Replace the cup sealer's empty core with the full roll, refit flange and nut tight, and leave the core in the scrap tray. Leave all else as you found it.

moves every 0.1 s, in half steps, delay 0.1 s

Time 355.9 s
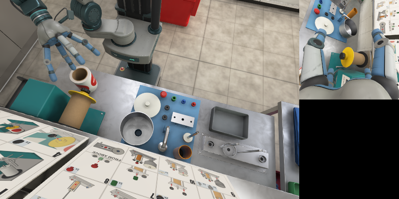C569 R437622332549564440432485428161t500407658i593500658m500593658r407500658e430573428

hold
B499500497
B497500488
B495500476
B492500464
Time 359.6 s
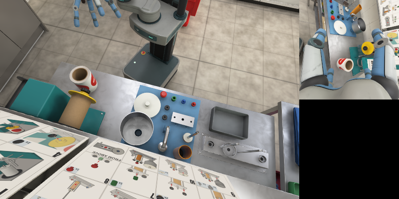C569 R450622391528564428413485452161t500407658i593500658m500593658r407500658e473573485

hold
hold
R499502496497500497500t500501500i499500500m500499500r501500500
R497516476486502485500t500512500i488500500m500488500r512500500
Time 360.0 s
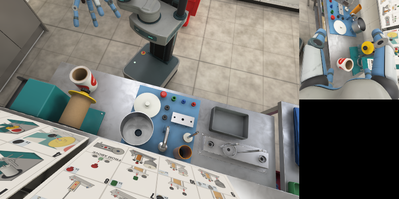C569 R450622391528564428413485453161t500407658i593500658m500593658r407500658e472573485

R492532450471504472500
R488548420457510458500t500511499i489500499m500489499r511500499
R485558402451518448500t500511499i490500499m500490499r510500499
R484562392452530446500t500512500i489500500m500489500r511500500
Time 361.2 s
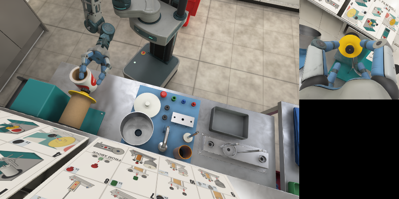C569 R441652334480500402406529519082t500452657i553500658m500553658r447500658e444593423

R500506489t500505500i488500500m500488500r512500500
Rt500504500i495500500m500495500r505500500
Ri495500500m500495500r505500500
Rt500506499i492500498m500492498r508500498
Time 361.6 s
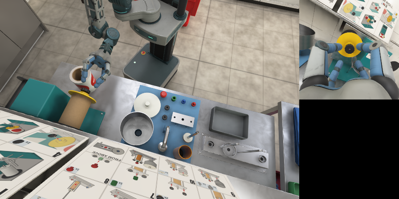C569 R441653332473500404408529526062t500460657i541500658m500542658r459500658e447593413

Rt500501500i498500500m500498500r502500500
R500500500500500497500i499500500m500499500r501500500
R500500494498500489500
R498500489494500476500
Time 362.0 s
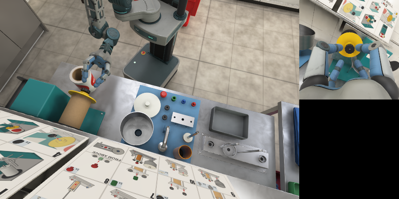C569 R441653332473500404408531526057t500462657i538500657m500538657r462500657e448593413

R492500483489500459500
R491500478485500449500e498502486
R489500477483500444500e498504483
R492500477485500443500e498500483
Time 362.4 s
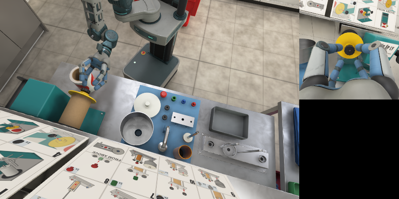C569 R439653328473500404422559521057t500462657i538500657m500538657r462500657e446594410

R491502476487500449500e499500482
R491500473488502461500e501502480
R491500473494500479500
R492500474499500493500
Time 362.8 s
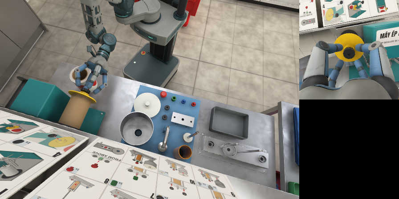C569 R437654322473500404446583515057t500462657i538500657m500538657r462500657e446595406

R496500484
R500500494
hold
hold
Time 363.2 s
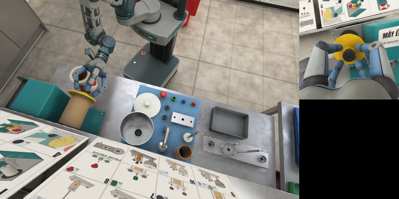C569 R436653320473500404447584515057t500462657i538500657m500538657r462500657e446595404

hold
Rt500512500i489500500m500489500r512500500
Rm500488500
Rt500512500i488500500m500488500r512500500
Rt500503498i495500498m500495498r505500498
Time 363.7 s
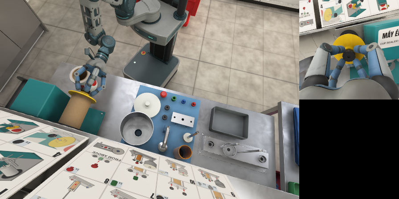C569 R436654320473500404447584515041t500471658i531500657m500531657r470500658e446595404

Rt500512494i481500491m500482491r519500491
Rt500524486i465500478m500466478r535500478
Rt500530482i457500470m500458470r543500469
hold
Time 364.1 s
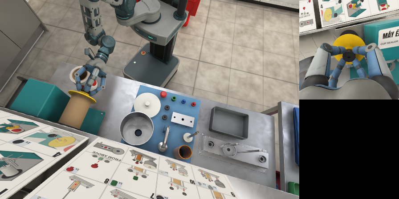C569 R436653319473500404447583515033t500474656i526500656m500526656r474500656e446595404

Ri459500471m500460472r541500471
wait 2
R500500503504500516500
R500500503509500536500
R500500503518500566500
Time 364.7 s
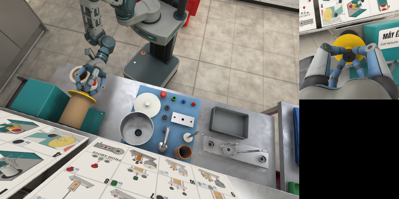C569 R436653319473500404444581516032t500474656i526500656m500525656r475500656e446595404

R500500503524500590500
R500500503528500603500
R500500503531500606500
R500500503531500606500
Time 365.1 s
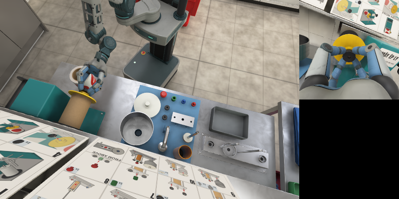C569 R436653319473499404409534525032t500474656i526500656m500525656r475500656e449592406

R500500503529500607500
R500500503529500607500
R500500503531502606500
R500500503531502606500
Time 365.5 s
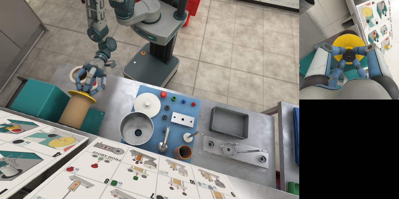C569 R436653319473500404413457524032t500474656i526500656m500525656r475500656e454588408

R500500503531500606500
R500500503531500606500
R500500503529500604500
R500500503528500606500
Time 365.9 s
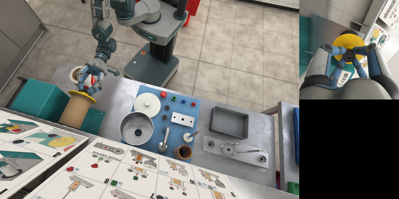C569 R436653319473500404460409511032t500474656i526500656m500525656r475500656e459586408

R500500503529500607500
R500500503531502606500t500527484m500460471
R500500503531502606500
R500500503528502606500
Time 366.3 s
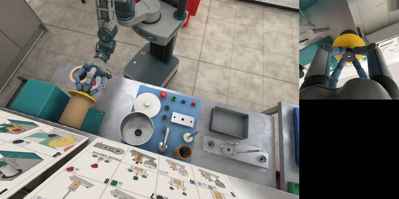C569 R436653319473500404543411488032t500474656i526500656m500525656r475500656e464586406

R500500503528500606500
R500500503531500606500
R500500503527502598500
R500500503518502563500
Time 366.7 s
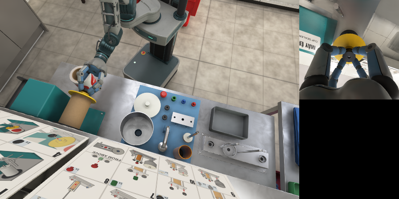C569 R436653319473500404588460476032t500474656i526500656m500525656r475500656e468588401

R500500503508502526500
R500500503501500504500
hold
hold
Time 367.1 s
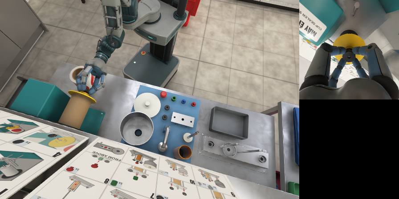C569 R437653319473500404596499473032t500474656i526500656m500525656r475500656e469588397

hold
R500500500
Rt500527485i459499471m500460472r541499470
hold
